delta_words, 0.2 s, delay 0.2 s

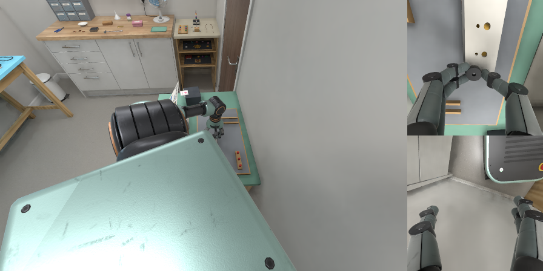R 234 1055 -258, 4 100 -2, -41 4 91, 126, tips 0 -75 146, 12 74 147, -12 74 147. L 59 744 538, 0 100 0, -100 0 -1, 18, tips 0 18 145, 12 -17 146, -12 -18 146. Base. Head 65 54. Camera 1682, 0 81 59, 100 0 0

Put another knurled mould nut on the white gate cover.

R right 0 L away 1 cw 55 close 15t500492497i500506498m500505498 B500500500
